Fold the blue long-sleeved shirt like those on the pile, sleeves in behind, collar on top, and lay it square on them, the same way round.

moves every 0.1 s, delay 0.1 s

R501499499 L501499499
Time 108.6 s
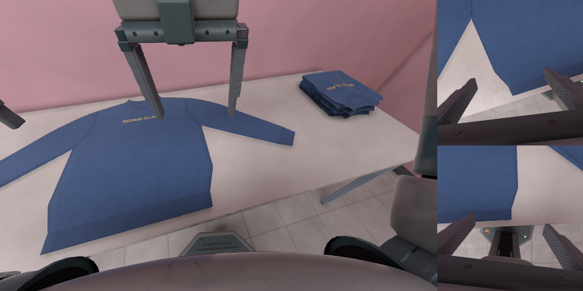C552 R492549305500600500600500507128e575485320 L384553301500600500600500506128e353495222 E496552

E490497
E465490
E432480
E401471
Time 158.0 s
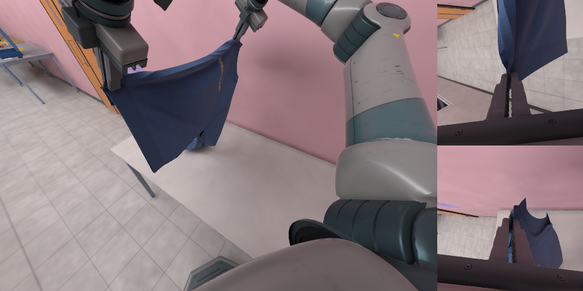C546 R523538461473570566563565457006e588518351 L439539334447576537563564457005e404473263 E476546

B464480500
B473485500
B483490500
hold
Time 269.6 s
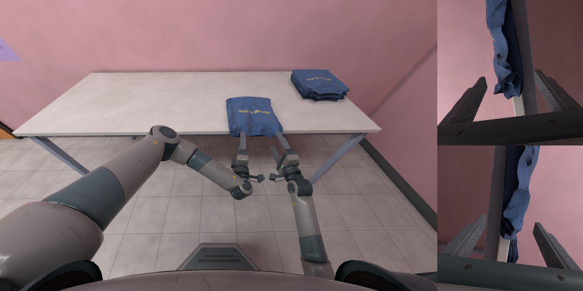C549 R575638380490502600500400502090e580659232 L532638379512502599500600498090e452596330 E500549

R500498529e484501533 L498498529
R500498529e484500532 L498498528
R500497524e486500528 L499497524
R499497518e488499521 L500498518
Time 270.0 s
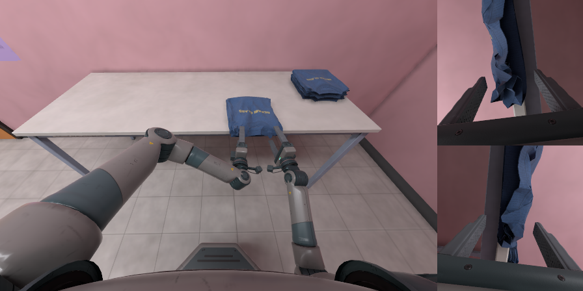C549 R575638390490502600500400502090e575659242 L532638389512502599500600498090e450595331 E500549

R499497509e492499513 L500497510
Re496499506
R499499500 L499498500
hold
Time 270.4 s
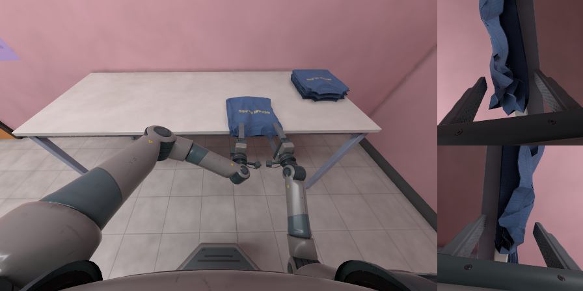C549 R575637394491502600500400502090e574659245 L532637393512502599500600498090e450594331 E500549

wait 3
R500499499
hold
hold
R500497499e497500502 L499498499
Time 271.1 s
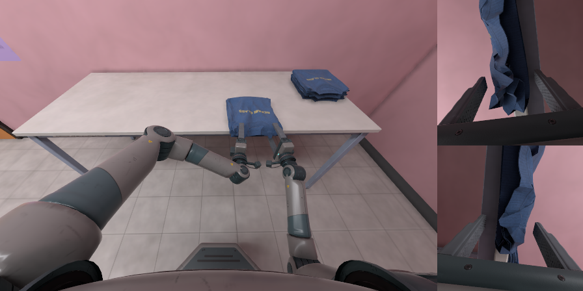C549 R575637394491502600500400502090e574659245 L532637393512502599500600498090e450594331 E500549

R499494499e493501504 L499496499
R499491499e490501505 L499494499
R500489499e489501506 L499492499
R501489499e491500506 L500491499
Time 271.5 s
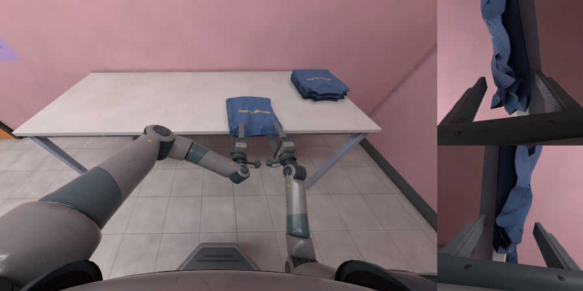C549 R575635394491502600500400502090e571659246 L532636393512502599500600498090e450593331 E500549

R501488498e494499505 L500491498
R500490496e497499502 L500492496
R500492494e499500500 L499493494
R500495492e499501497 L499494492
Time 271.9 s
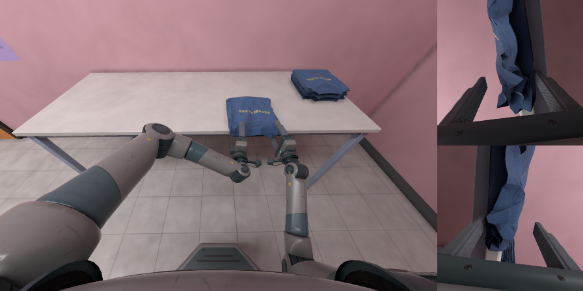C549 R576632393491502600500400502090e569659247 L532634392512502599500600498090e450592332 E500549

R500496491e499501495 L499494491
R500494493e499500497 L499493493
R499493496e499500500 L499491496
R499492498e499500503 L499491498
